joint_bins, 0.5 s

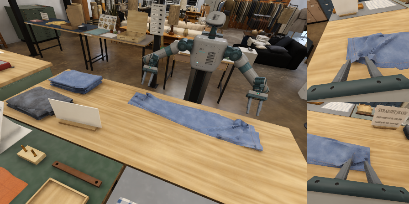R joints -4 58 10 137 -136 79 -146, 533 -438 934, 72 1 -69, 1 -100 0, 50. L joints 2 51 10 135 -138 84 -151, 548 435 932, 72 0 -70, 0 -100 0, 56. Torso joints 684. Base. Camera 1602 -25 1617, -76 -23 -61, -35 93 8

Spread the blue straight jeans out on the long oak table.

219 121 61 88 159 183 126 100 189 149 77 88 169 159 133 112 128 128 128 128
